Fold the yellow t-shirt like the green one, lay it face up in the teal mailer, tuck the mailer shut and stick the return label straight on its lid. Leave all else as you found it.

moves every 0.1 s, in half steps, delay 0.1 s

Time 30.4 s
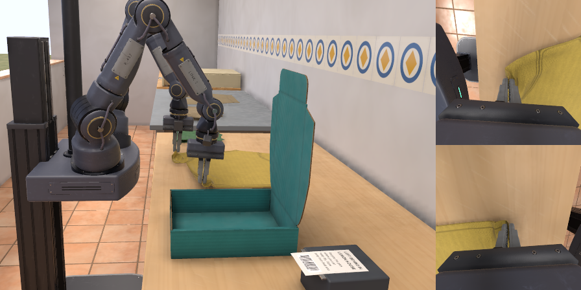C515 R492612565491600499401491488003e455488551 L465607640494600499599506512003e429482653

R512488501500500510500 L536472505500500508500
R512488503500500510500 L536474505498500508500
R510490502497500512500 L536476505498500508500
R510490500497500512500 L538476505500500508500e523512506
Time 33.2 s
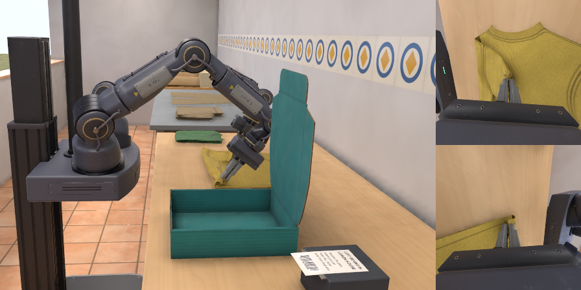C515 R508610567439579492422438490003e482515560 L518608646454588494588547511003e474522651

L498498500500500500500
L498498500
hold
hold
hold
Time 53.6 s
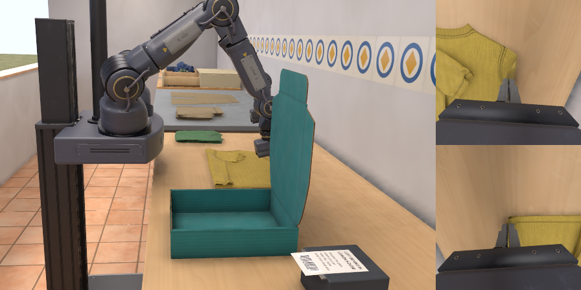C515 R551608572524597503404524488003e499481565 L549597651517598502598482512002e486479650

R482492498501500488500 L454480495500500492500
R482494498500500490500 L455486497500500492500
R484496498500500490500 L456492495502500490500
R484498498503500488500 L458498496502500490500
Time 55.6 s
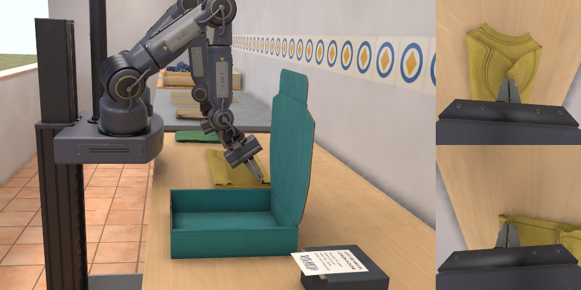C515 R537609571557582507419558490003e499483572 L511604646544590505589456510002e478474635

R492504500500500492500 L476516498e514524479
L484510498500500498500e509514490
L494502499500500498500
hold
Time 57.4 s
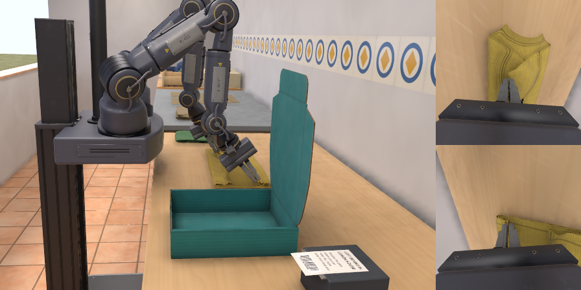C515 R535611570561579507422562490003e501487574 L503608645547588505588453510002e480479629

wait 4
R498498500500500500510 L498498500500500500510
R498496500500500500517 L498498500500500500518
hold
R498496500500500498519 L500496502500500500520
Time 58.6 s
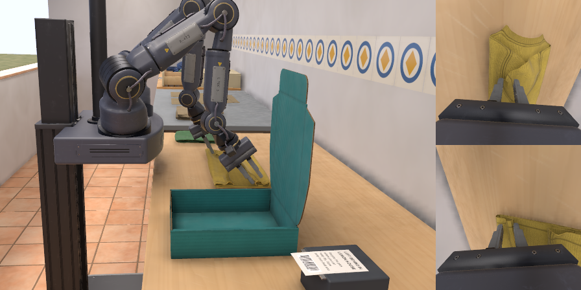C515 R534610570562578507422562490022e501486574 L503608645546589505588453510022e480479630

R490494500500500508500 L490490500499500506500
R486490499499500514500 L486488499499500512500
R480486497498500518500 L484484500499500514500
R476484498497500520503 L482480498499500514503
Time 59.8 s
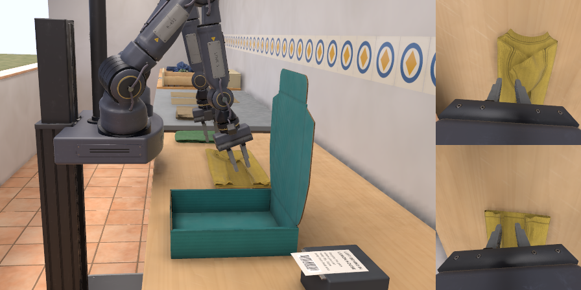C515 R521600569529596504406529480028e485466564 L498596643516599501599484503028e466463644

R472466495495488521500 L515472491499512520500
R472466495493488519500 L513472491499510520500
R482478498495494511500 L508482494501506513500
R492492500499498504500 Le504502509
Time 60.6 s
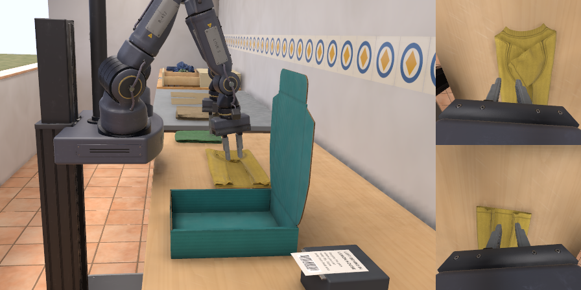C515 R516592568514599502405514471028e478462560 L502590641500600500600500495031e466462649

hold
hold
hold
R492500498498486500503 L527498484501514502500
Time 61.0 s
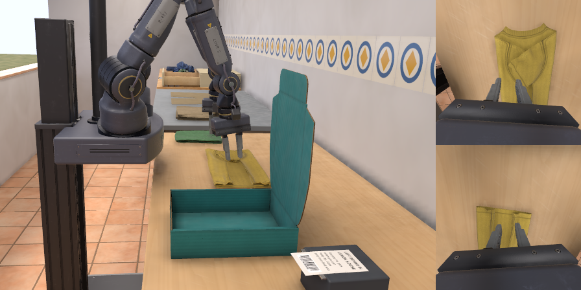C515 R516593568514599502405514471028e478462560 L502590642500600500600500495031e466462649

R486500499498472500500 L555498470501530502500
R486502497498466500500 L566500461501536502500
R486502497496464499500 L562500460500536502500
R484502498496464499500 L558498457500536502500
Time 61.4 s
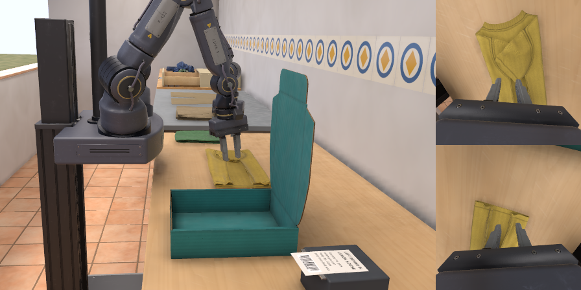C515 R513593567514599503415514450031e478461557 L514590634498600501596502471031e473467647

R484504500496464499500 L554498456500536502500
R486504499496464499500 L549498453502536500500
R488504497496466499500 L543500451502534500503
R490506498498466500500 L538498448500536502500
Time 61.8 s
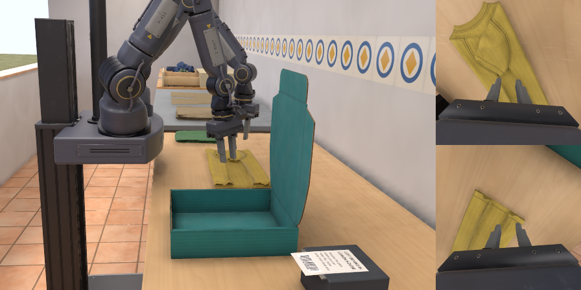C515 R511594567514599504429513431031e479462555 L524590626497600502586504450031e478472644

R490506498499466498503 L532500446500536502500
R490506498497466495500 L527502443500534502500
R490508500496466493500 L522504437499534504500
R492510500494466492500 L521506433499534504500
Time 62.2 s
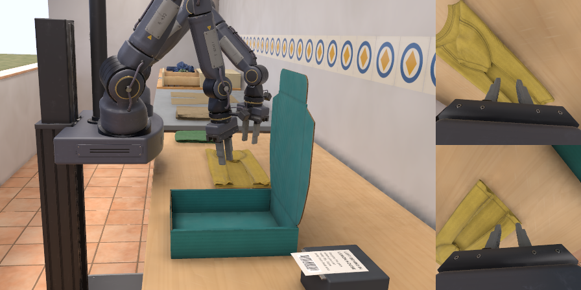C515 R509596566516599506452513413034e480463554 L532591612495600504568506427034e484480637

R494510499494466490500 L522510429499534504500
R492512498496468491500 L520514427499534504500
R492514498496468491500 L519518424499534504500
R492514498496468491500 L515520425497534503500
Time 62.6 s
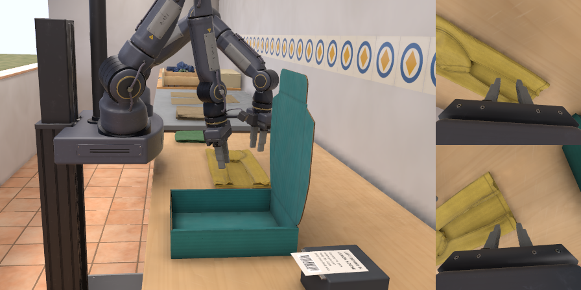C515 R508598566520598507473512405034e481464558 L536593598493600505550508414034e487487631

R494514499496466491500e516516541 L513520431497534503503
R496514499496466493500 L511520439499534504500
R496514501496470493500 L507520446499532504500
R498516501498478493500 L504522451500522502500
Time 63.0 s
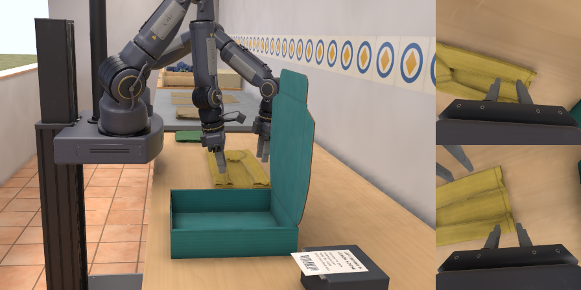C515 R507602565524597509498510401034e485467565 L539598583491599506526508404037e491499623

R498516501499488498500 L504522458500512500500
R500516502498492500500 L503526462500508500500
R500514502499492498500 L501528465500508500500
R498516501499492498500 L498528468500508500500
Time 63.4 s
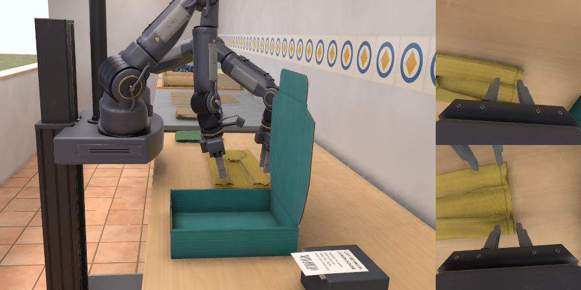C515 R507606565525596511509509401034e489472572 L541604573490599507515509402037e491513614

R496514501500494500500 L498526475500506500500
R498508500 L498518485500504500500
hold
R498500501
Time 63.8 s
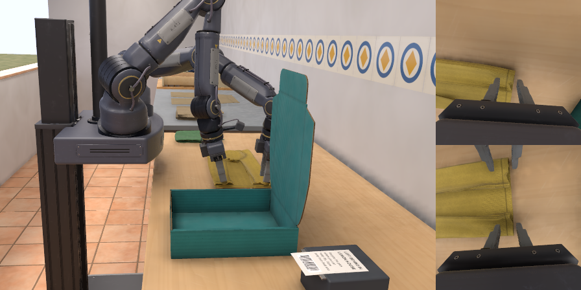C515 R507608565525596512512509401034e491474573 L540608569490599508512509401037e491519611

hold
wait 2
L499498504
hold
hold
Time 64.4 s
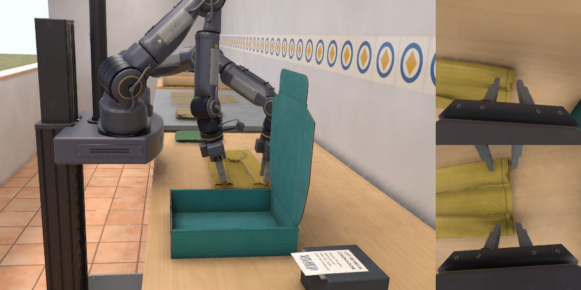C515 R507608565525596512512509401034e492475573 L541608569490599508512509401037e491519611

hold
R499508504 L495508503
R500518506 L493518502
R502520507 L495520503
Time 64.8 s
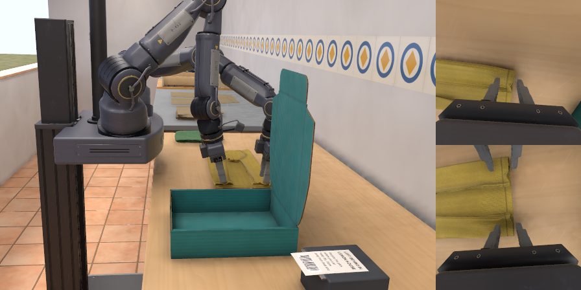C515 R507610566525596512512509401034e493477575 L540610570490599508512509401037e491520611

R501518504 L498516501
R500514502 L498514500
R498510501 L498512501
R498506501 L498508501
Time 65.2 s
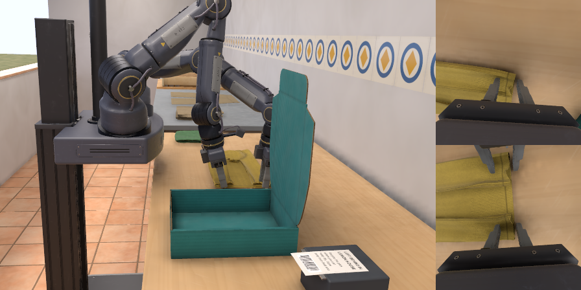C515 R508613566525596512511509401034e495480577 L540613569490599508512509401037e491522611

R500504502
R500502502 L498504501
hold
hold
hold
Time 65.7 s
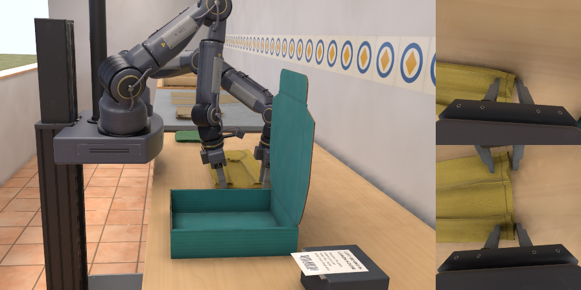C515 R508614566525596511511509401034e496481578 L540614570490599508512509401037e491523611

R500502502500498500497 L498502501500500500495
hold
hold
hold
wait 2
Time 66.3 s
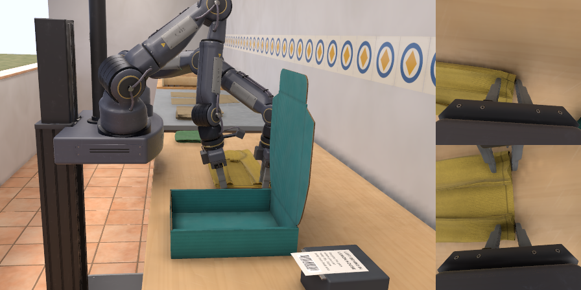C515 R508614566524596512512509401031e496481578 L540614570490599508512509401032e491523611

R500502502500500498497 L498502501500500500496
R500502502500500498497
R498502501498500500497
hold
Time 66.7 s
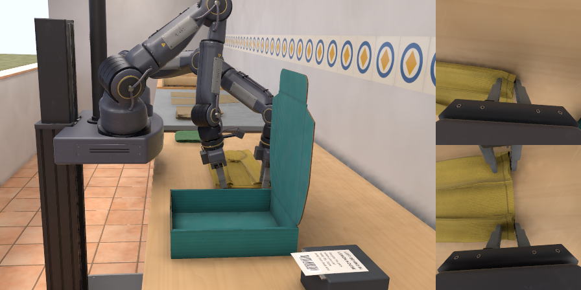C515 R508614566525596512512509401028e496482578 L540614570490599508512509401028e491523611

hold
R498502501500500500490
hold
R498504500500502500509
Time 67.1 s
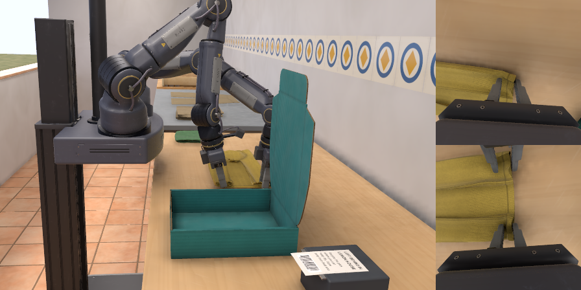C515 R508614567525596512512509401019e496481578 L540614570490599508512509401028e491523611

hold
hold
hold
hold
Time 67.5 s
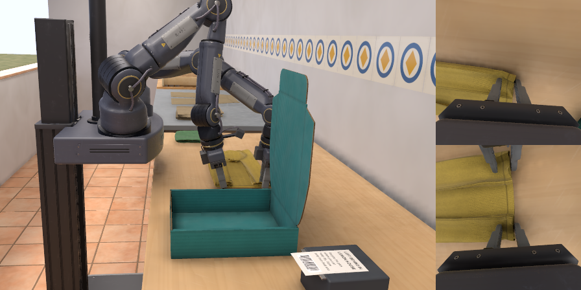C515 R508614566525596512512509401027e496482578 L540614570490599508512509401028e491523611

R500502500498500500496 L497502503498500500495
R500502502
R499502504500500500490 L497502503500500500490
R499502506 L497502505
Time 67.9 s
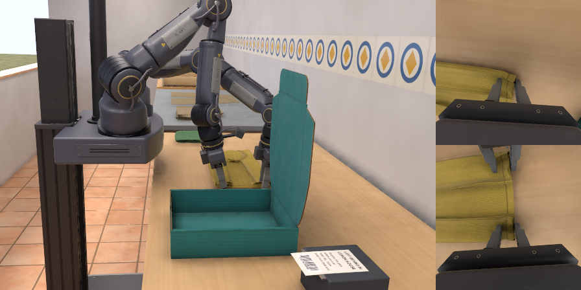C515 R508614567525596512512509401024e496481578 L540614570490599508512509401027e491522611

R497504505500500500490 L496502507500500500490
R497504503 L495502505498500500496
R497504503498500500495 L497502505500500500492
R497504505 L497504505
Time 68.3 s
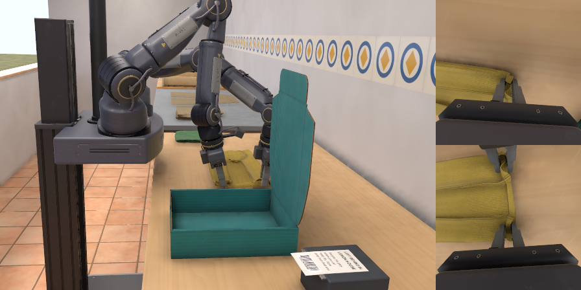C515 R508614568525596512512510401010e496481579 L540614571491599508512509401010e491521611

R497504505498500501497 L496504507500500502497
R497504505
R497506505e501508513 L496504507
R496504507e500508515 L496504507
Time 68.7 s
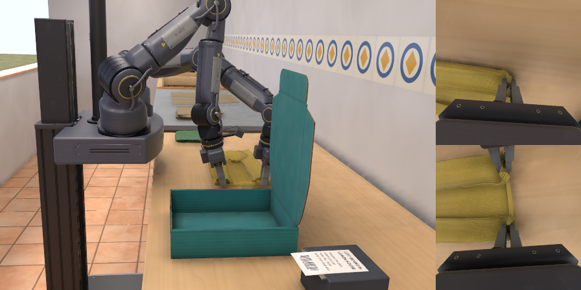C515 R508614568525596511511509401007e495481580 L540614571490599508512509401008e492521612

R496504507500498500500e501508511 L496504507
L496504507500500500500
R499504506 L496504507
L496504507
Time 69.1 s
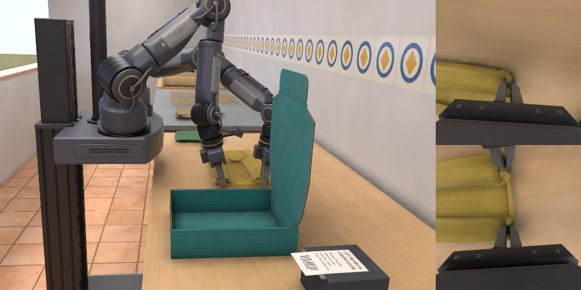C515 R508614569525596511512509401007e495481581 L540614572490599507512509401008e492520613

hold
L499504506
hold
hold
R496490517498500500500 L496490517498500500500
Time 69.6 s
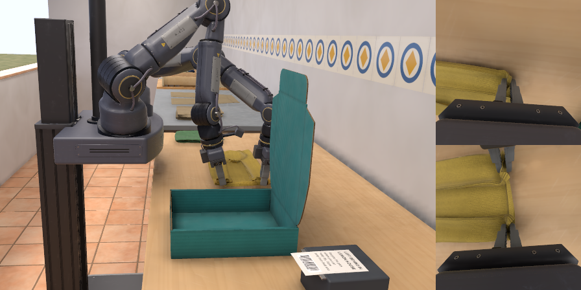C515 R508614569525596511512509401007e495481582 L540614572490599507512509401008e492519613

R494476532494500499500 L494474532494500499500
R493468537492500500500 L494464540492500498500
R493464537492500500490 L493462537492500500500
R493464535492500498500 L493464535492500500500
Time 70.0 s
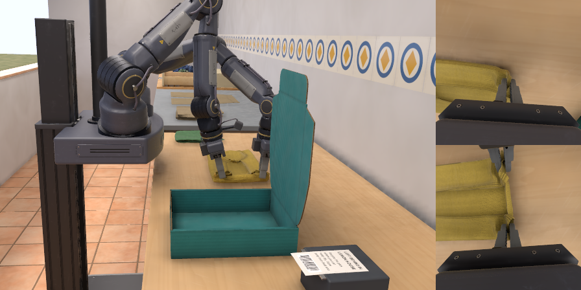C515 R507608576525597507512504401006e485474587 L539608579491600503512504401007e493508620

R493466535492500498500 L495466538492500498500
R493468537492500500500 L495466536492500498500
R495468538492500500500 L493468535494500500500
R495468538492500498500 L495468538494500500500
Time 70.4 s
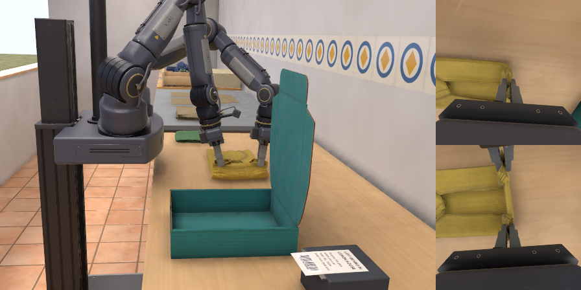C515 R506601584526597501512498401004e474468590 L538601587492600497512498401007e492498629

R495468538494500499500 L495468538492500498500
R495470538494500499500 L494468540492500498500
R495468538492500500500 L494468540492500500500
R494468540492500500500 L494466540492500500500
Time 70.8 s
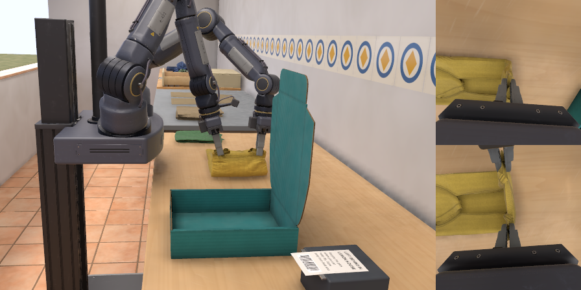C515 R505595591527596497512493401004e467464591 L537595594493599492512493401007e491491636

R494464542492500498500 L494464540492500500500
R494466540492502498500 L494464540494500499500
R494464542492500498500 L496464542494500499500
R496468542492500500500 L496466540492500500500
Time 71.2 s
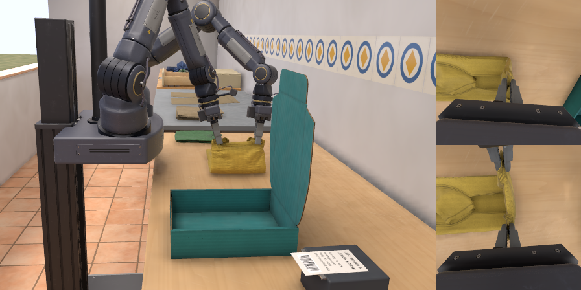C515 R504588599528596491512487401004e458461592 L536588603493599487512488401007e489484646

R494470542492500500500 L496470542492500500500
R494474540492500498500e486498507 L494474540492500498500
R494478540492500498500e489502512 L494476540492500498500
R494486540492500500500 L494484540492500500500
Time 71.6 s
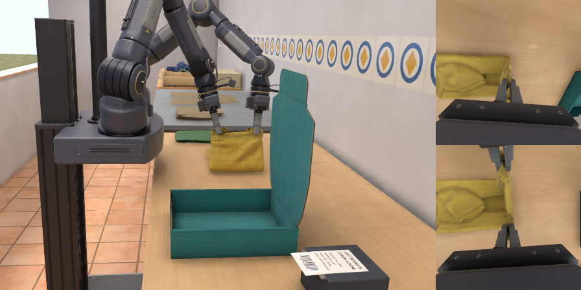C515 R503582608528595486512482402004e453459592 L536582612494598481511481402007e486479656

R494490540492500500500 L496492540492500500500
R496496540492500498500 L496496540492500500500
R494502540492500498500 L494500540492500498500
R494508540492500498500 L494506540492500498500
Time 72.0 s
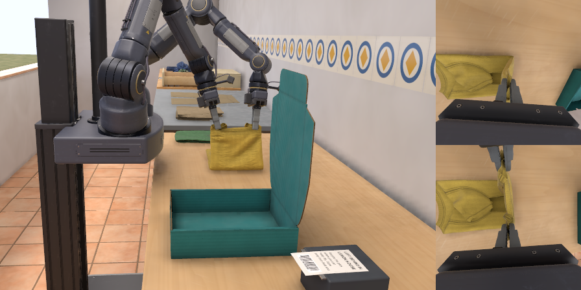C515 R503580618529593479511475404004e451462599 L535580622495596474511475404007e483477667

R494510540492500498500 L494510540492500500500
R495512538492500500500 L497512538492500500500
R495514538492500500500 L494514540492500498500
R497518538490500498500 L494516540492500498500
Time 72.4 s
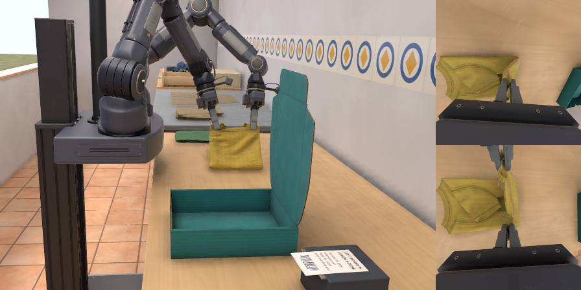C515 R502583626529592474511470405004e450466605 L534583629495595469511470405007e482478674

R494520540490500498500 L495518538492500500500
R495520538492500500500 L495520536492500500500
R496518534492500500500 L495520536492500498500
R496518532492500498500 L494518533490500498500
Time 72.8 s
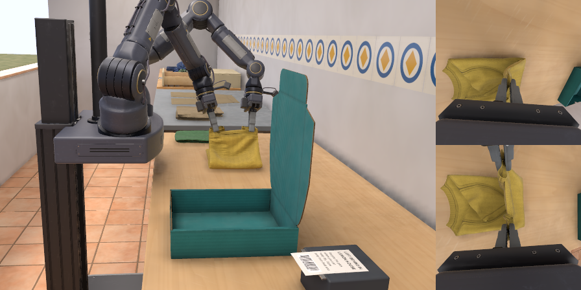C515 R501587634530590468511463408004e450474614 L533587638495593463511464407007e482481682

R494518533492500498500 L494518532490500498500
R494518532492498498500 L497518530492500498500
R495518530494500499500 L497518530494500500500
R495518528494500499500 L495518530494500500500
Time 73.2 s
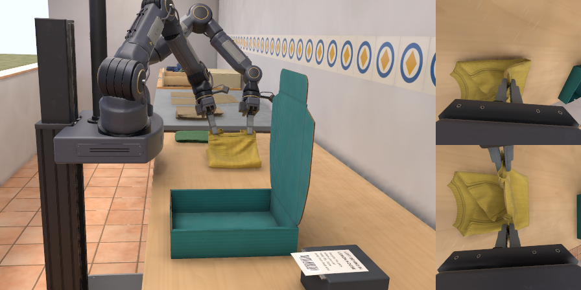C515 R501591642531587462511458410004e449481621 L533591645496590457510458410007e481485690

R495518528494500500500 L495518528494500499500
R495520528494500500500 L495518528494498499500
R496520526494500499500 L495520528494498499500
R496522526492500498500 L495522528492500498500
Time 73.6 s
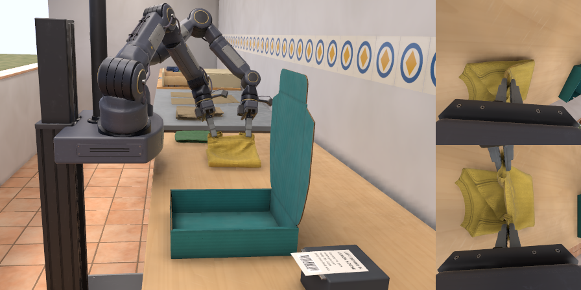C515 R500596649531585458510453412004e450491627 L532596653497588452511453412007e480490698

R496520526492500498500 L496520524492500498500e496532534
R496522524492500498500 L496522524494500500500
R496522524494500499500 L496522524494500500500
R497524522494500500500 L497522522492500498500
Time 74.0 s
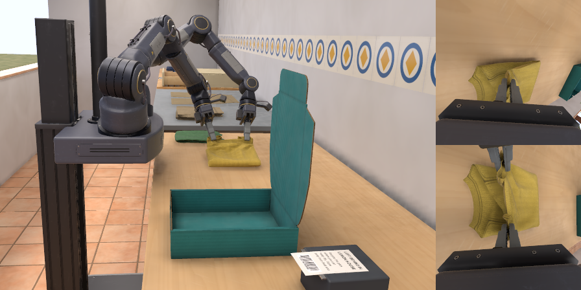C515 R499601654532583454510448415004e450498631 L531600658497586448511449415007e479495703

R497522520494500500500 L495520519494500499500
R497512512 L497512514
R498504501
L499500498500500500500
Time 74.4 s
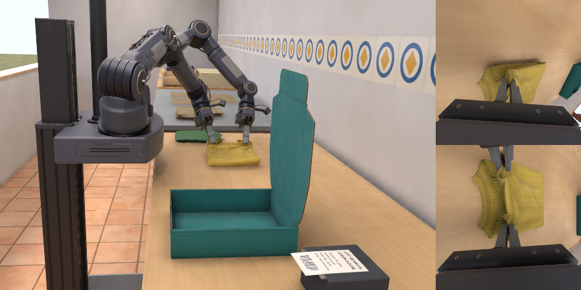C515 R499604658532581451510446417004e451506634 L531604661498584445510446417007e478500707

hold
hold
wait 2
R499498496 L499498496
hold
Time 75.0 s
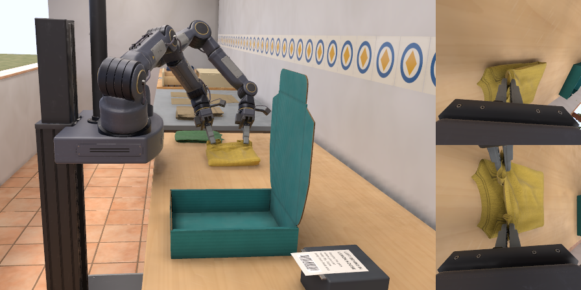C515 R499605657532581451510446417004e451506634 L531604661498584445510446417007e478500707

hold
hold
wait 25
R498500501496500499500 L498500501498500500500
R497502505494500499500 L497502505494500499500
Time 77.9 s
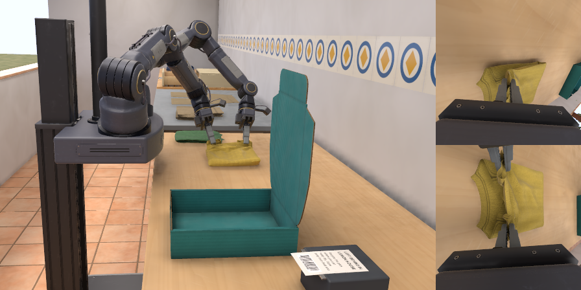C515 R499605657532581451510446417004e451506634 L531604661498584445510446417007e479500707

R496504507494500499500 L496504507494500499500
R499504506494500499500 L499504506494500499500
R499506506494500499500 L499504506494500499500
R499504506494500499500 L496504507494500499500
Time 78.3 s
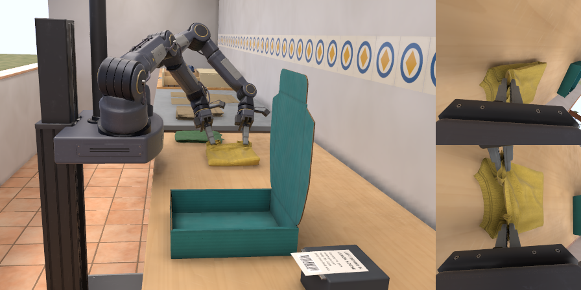C515 R499606659533578447509441420004e451512635 L531606663498581441509441420007e477503710

R497504505494500499500 L496504507494500500500
R497504505494500499500 L497504505494500499500
hold
hold
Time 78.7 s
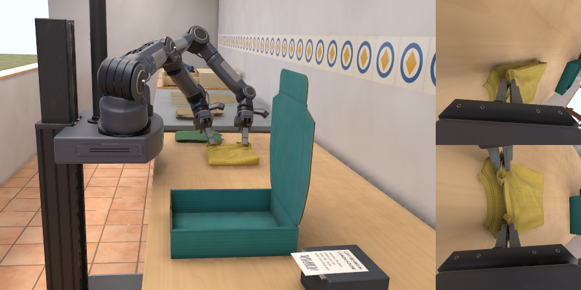C515 R498607661533576444509438422004e451516636 L530607665499578438509438422006e476505712

hold
R498498500
L498498500
hold
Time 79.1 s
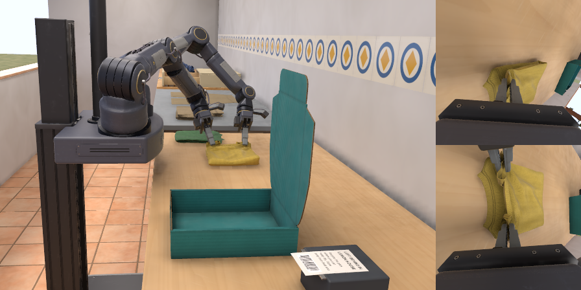C515 R498607661533576444509438422004e451517636 L530607664499578438509438422006e476506712

hold
R499498498500500500510 L499498498500500500507
R499498498500500500509
hold
L499496498
hold
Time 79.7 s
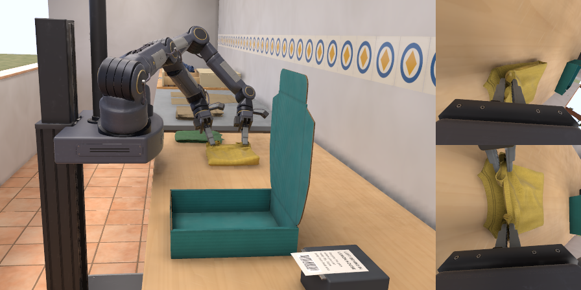C515 R498607661533576444509438422014e451517636 L530607665499578438509438422014e476505712

L498498500500500500497
R499498498
L499498498500500500509
hold
